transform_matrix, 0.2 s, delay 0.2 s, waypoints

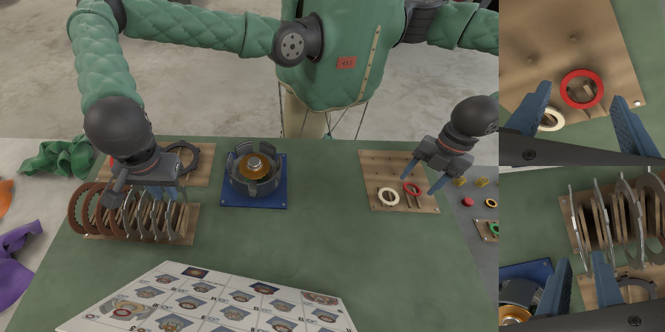R 545 -675 168, 0 0 -100, -31 -95 0, 22. L 609 -37 37, 17 -24 -96, 85 53 1, 63. Camera 838 -536 629, -56 10 -82, 24 97 -5
right matrix: 0.951 -0.308 -0.002 0.545 -0.308 -0.951 -0.003 -0.675 -0.001 0.003 -1.000 0.168; gripper: 0.022
left matrix: -0.505 0.847 0.166 0.609 0.812 0.532 -0.240 -0.037 -0.292 0.014 -0.956 0.037; gripper: 0.063

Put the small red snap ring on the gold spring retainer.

right matrix: 0.951 -0.308 -0.002 0.545 -0.308 -0.951 0.004 -0.674 -0.003 -0.003 -1.000 0.168
left matrix: -0.506 0.846 0.166 0.612 0.812 0.533 -0.240 -0.042 -0.291 0.014 -0.957 0.021
